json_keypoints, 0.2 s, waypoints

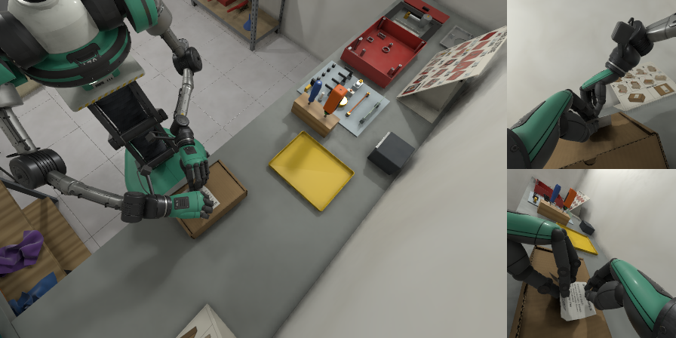R 607 9 923, 13 29 -95, 50 81 31, 0, tips 15 42 124, 21 53 125, 4 50 125, -12 51 121, -28 53 109. L 540 11 929, 67 -44 -60, -69 -6 -73, 0, tips 16 -41 124, 22 -52 126, 4 -52 124, -12 -46 121, -28 -50 109. Base. Camera 821 -26 1673, -25 29 -92, 66 75 6
{"right": {"points": [590.7, -25.8, 1036.9, 601.7, 0.6, 920.0, 611.8, 16.7, 926.2], "thumb": [14.7, 42.4, 123.6], "index": [20.7, 52.7, 125.3], "middle": [4.1, 49.9, 125.3], "ring": [-12.4, 51.1, 121.3], "little": [-27.6, 52.8, 108.9]}, "left": {"points": [459.7, 64.4, 1001.3, 533.0, 10.7, 922.2, 546.7, 11.8, 936.7], "thumb": [15.8, -40.9, 123.6], "index": [21.7, -51.6, 125.7], "middle": [4.3, -52.2, 123.8], "ring": [-12.3, -46.0, 121.4], "little": [-27.5, -49.8, 109.5]}, "base": [0.0, 0.0, 0.000]}

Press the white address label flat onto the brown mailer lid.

{"right": {"points": [590.9, -25.9, 1023.5, 601.9, 0.6, 906.6, 612.0, 16.7, 912.9], "thumb": [15.7, 45.3, 122.7], "index": [21.1, 49.6, 124.4], "middle": [3.7, 48.2, 124.4], "ring": [-12.4, 51.9, 121.3], "little": [-27.7, 53.4, 108.9]}, "left": {"points": [460.7, 63.8, 1001.1, 533.9, 10.1, 922.0, 547.7, 11.3, 936.5], "thumb": [16.8, -49.9, 120.5], "index": [20.7, -44.6, 122.7], "middle": [4.3, -47.2, 120.8], "ring": [-12.3, -45.9, 121.4], "little": [-27.5, -50.6, 109.4]}}
